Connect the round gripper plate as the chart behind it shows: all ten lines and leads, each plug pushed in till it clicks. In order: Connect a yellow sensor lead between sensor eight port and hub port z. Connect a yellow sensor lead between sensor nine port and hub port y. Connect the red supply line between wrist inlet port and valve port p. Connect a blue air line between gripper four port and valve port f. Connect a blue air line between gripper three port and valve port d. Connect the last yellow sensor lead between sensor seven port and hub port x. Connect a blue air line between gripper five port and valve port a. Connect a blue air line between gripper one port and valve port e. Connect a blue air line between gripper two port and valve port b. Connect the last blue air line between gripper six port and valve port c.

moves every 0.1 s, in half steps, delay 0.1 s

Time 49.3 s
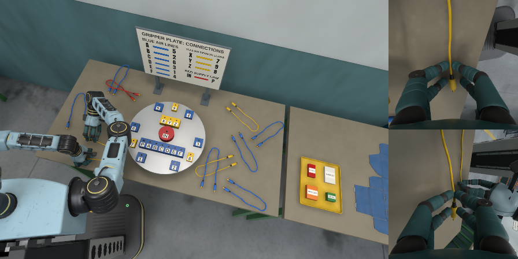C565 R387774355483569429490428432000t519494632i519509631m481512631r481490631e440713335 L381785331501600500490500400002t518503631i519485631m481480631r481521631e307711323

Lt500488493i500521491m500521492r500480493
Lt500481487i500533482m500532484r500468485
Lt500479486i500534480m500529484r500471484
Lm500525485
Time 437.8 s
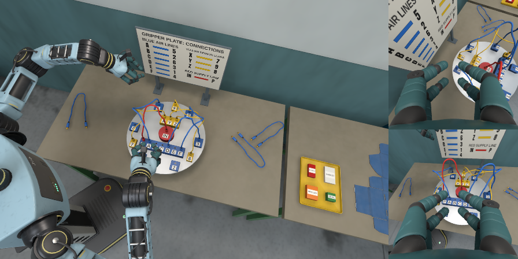C565 R473691312502562579600506493018t518483631i519517631m481517631r481484631e472697204 L456689396555580525530509405017t518516631i519483631m481483631r481517631e359677395

hold
R494500501
hold
hold
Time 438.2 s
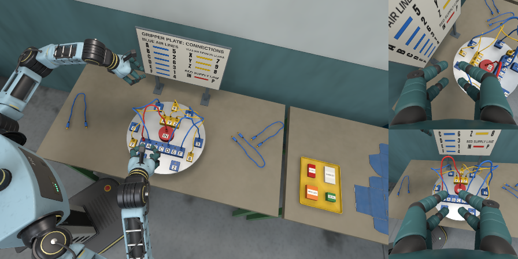C565 R472691312503563577599506492018t518483631i519517631m481517631r481484631e472696204 L457689396551582526532510406017t518516631i519483631m481483631r481517631e360676395

hold
hold
R497500501 L497502498
hold
hold
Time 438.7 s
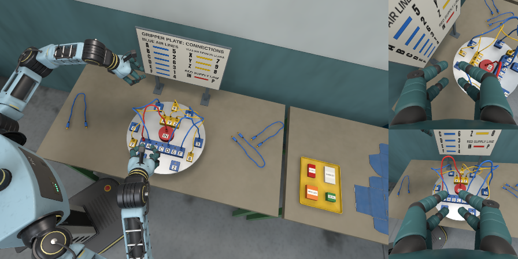C565 R472691312503563578599506492018t518483631i519517631m481517631r481484631e472696204 L457689395551582526532510406017t518516631i519483631m481483631r481517631e360677395

hold
hold
B500499505
B499498514
B498497524
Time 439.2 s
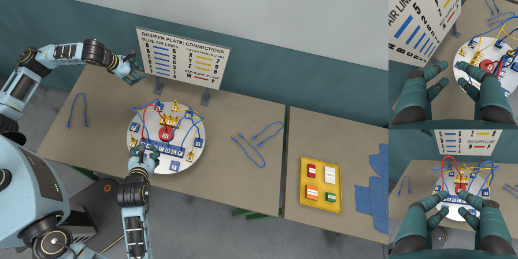C565 R472691313501563578600506494018t518483631i519517631m481517631r481484631e473696206 L454690397551582527534510406017t518516631i519483631m481483631r481517631e358677394

B497496533
B496494542
B495493550
B495492557
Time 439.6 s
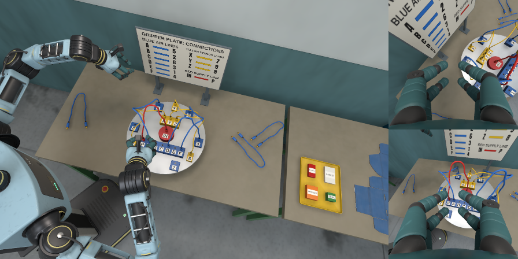C565 R466691324492563577600506506018t518483631i519517631m481517631r481484631e481696217 L438689404547582533545510411017t518516631i519483631m481483631r481517631e343677390

B495491563
B494490569
B494490574
B494490577
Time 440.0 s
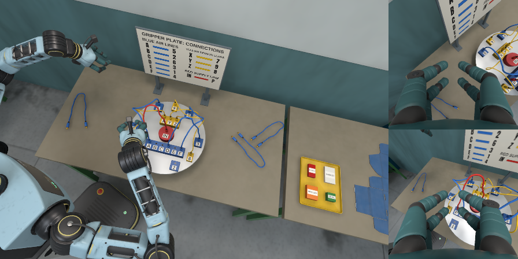C565 R451691341474563573595506530018t518483631i519517631m481517631r481484631e490696238 L406689413538582544565510425017t518516631i519483631m481483631r481517631e319677378

B493489579
B493489579
B494489579
B494489577
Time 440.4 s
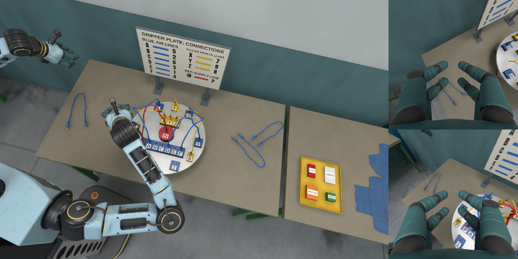C565 R435691354459563566587506549018t518483631i519517631m481517631r481484631e495696265 L375689414528582551579510440017t518516631i519483631m481483631r481517631e296677359

B494489574
B494490570
B494491565
B495492559
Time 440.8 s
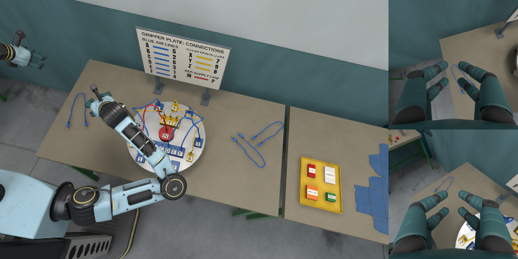C565 R417691363445563555574506567018t518483631i519517631m481517631r481484631e495696289 L345690409516582555591510459017t518516631i519483631m481483631r481517631e279677338

B496493551
B496494543
B497495535
B498497526
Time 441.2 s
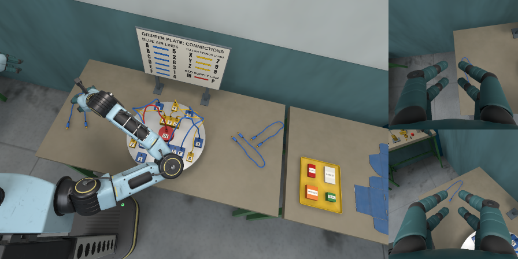C565 R404691366438563547564506576018t518483631i519517631m481517631r481484631e491697304 L327690402508582557595510472017t518516631i519483631m481483631r481517631e271677323

B499498516
hold
hold
hold
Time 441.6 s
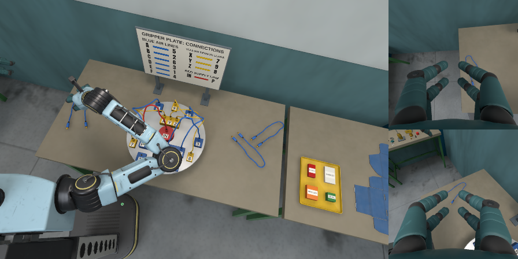C565 R401691367437563545562506578018t518483631i519517631m481517631r481484631e490697307 L323690400507582557596510474017t518516631i519483631m481483631r481517631e270677320

hold
hold
hold
R487494491493508488500t500497500i500503500m500503500r500497500 L497510498499498502500t500503500i500497500m500497500r500503500
R471492485485518475500 L496522499499496502500
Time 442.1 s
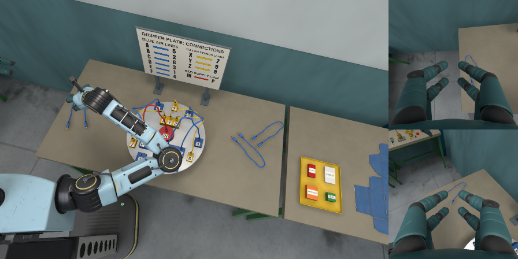C565 R401691367437563545562506578018t518483631i519517631m481517631r481484631e490696308 L323690400507582557596510474017t518516631i519483631m481483631r481517631e270677320

R449504487475530461500i500502500 L493538503496494502500i500498500
R434526494467538453500 L489548505494492501500
R427560508464540454500 L488550504493492503500
R426588520463540458500e384466585 L489550502493492503500
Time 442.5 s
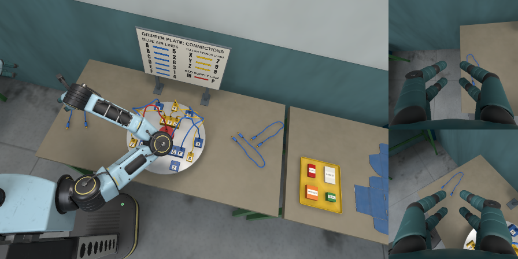C565 R393694365461582542576502565023t518480631i519520631m481520631r481481631e472691328 L322696401503583555597511478022t518519631i519481631m481480631r481520631e270679320

R433612532465534466500e405484558 L493544500493492503500
R441626540466530475500 L497538501495492504500
R447634546471524483500 L498534499495494504500
R450640548473522486500 L498534499496494502500
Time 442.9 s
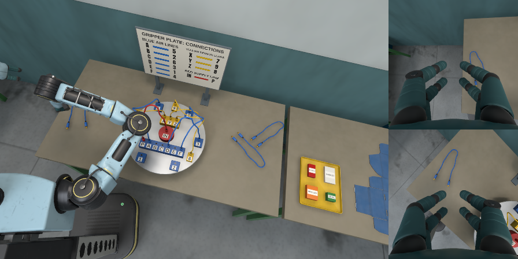C565 R381716373488596525588498547023t518480631i519520631m481520631r481481631e456691338 L320705402498586552598512482022t518519631i519481631m481480631r481520631e270681321

R452640549475518490500 L497532501494494501500
R453642548475518490500 L496534499494492501500
R456642547476518493500 L496540499492490502500
R458644544477516494500e411540503 L496548499491488503500
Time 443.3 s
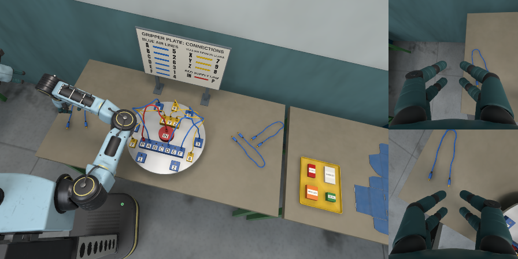C565 R373738380496599512593499538023t518480631i519520631m481520631r481481631e441699340 L319711402496587549598513486022t518519631i519481631m481480631r481520631e271684321

R465642537483514496500e416542496 L494568501486484503500
R474636528488510497500e424546487 L494588501482480502500
R486618517 L494598501477476501500
R496596507499504502500 L496596499477476501500e531524519
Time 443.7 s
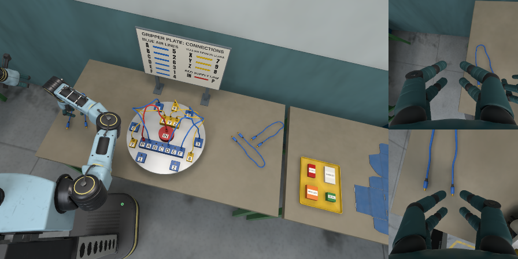C565 R367762387501600500595499530023t518480631i519520631m481520631r481481631e427706339 L318724402490591540599513495022t518519631i519481631m481480631r481520631e275688324

R500568500 L498576496480480501500
R502546497 L499552494487486501500
R502524497 L501526496493492500500
hold
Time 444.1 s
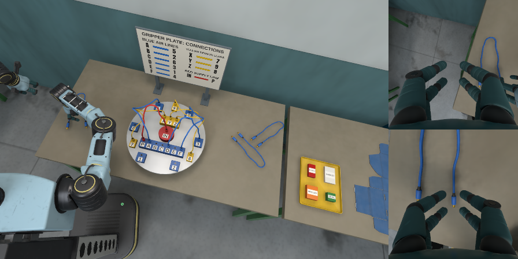C565 R367774387501600500596500529023t518480631i519520631m481520631r481481631e425710338 L317737402486595528599513505022t518519631i519481631m481480631r481520631e278691326

hold
hold
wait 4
R504498498 L501496498
hold
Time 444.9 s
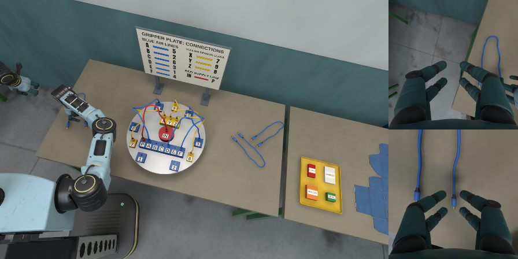C565 R367774387500600500596500529023t518480631i519520631m481520631r481481631e425710337 L317737402486595527599513505022t518519631i519481631m481480631r481520631e279691326

hold
hold
R501516498
R501536498500498500500
R501550498
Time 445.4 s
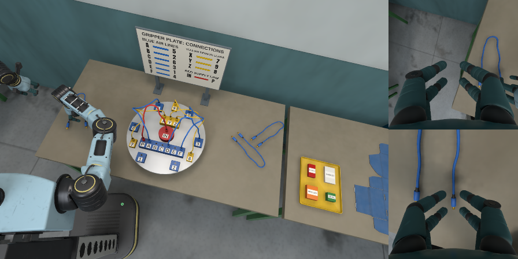C565 R367776388500600500596500529023t518480631i519520631m481520631r481481631e424711337 L317737402486595527599513505022t518519631i519481631m481480631r481520631e279691326

R504554498
R504546498
R502536497
R502520497
